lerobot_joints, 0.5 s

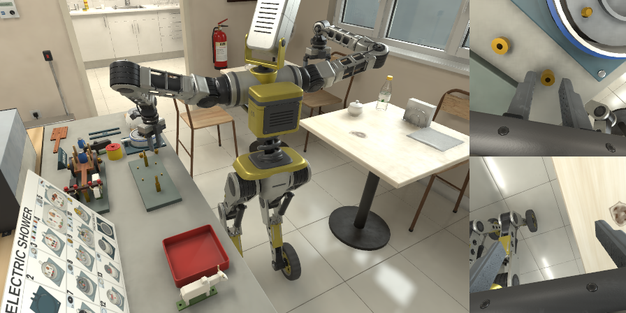R joints 31 104 -9 119 -68 104 -153, 288 -404 241, 0 0 -100, 0 -100 0, 110. L joints 37 121 -70 136 88 -53 55, 197 426 34, 0 0 -100, 57 -82 0, 30. Torso joints 390. Base. Camera -966 478 697, 79 -28 -54, -34 -94 -1
{"right_j1.pos": 31.2, "right_j2.pos": 104.1, "right_j3.pos": -8.6, "right_j4.pos": 118.8, "right_j5.pos": -67.6, "right_j6.pos": 103.9, "right_j7.pos": -153.4, "right_grip.pos": 100, "left_j1.pos": 37.1, "left_j2.pos": 120.8, "left_j3.pos": -70.2, "left_j4.pos": 135.6, "left_j5.pos": 88.0, "left_j6.pos": -53.0, "left_j7.pos": 55.3, "left_grip.pos": 27, "t1.pos": 389.9, "forward.pos": 0.0, "left.pos": 0.0, "turn_left.pos": 0.0}

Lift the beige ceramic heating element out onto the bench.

{"right_j1.pos": 31.0, "right_j2.pos": 104.0, "right_j3.pos": -8.5, "right_j4.pos": 118.8, "right_j5.pos": -67.7, "right_j6.pos": 103.9, "right_j7.pos": -153.4, "right_grip.pos": 100, "left_j1.pos": 40.3, "left_j2.pos": 119.1, "left_j3.pos": -51.5, "left_j4.pos": 127.4, "left_j5.pos": 103.4, "left_j6.pos": -71.4, "left_j7.pos": 31.1, "left_grip.pos": 40, "t1.pos": 390.0, "forward.pos": 0.0, "left.pos": 0.0, "turn_left.pos": 0.0}
